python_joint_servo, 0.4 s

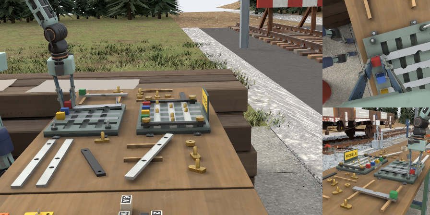R joints 32 41 14 111 0 29 -118, 469 -114 58, 4 15 -99, 99 11 6, 29. Torso joints 439. Base. Camera 1030 -1770 439, -11 97 -24, 99 10 -2
arm.servo_j([0.550, 0.716, 0.243, 1.945, -0.002, 0.510, -2.052])
arm.gripper.move(0.029)
torso.move(0.439)
base.move(0.000, 0.000, 0.000)

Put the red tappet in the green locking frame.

arm.servo_j([0.476, 0.694, 0.188, 1.990, -0.034, 0.439, -1.995])
arm.gripper.move(0.020)
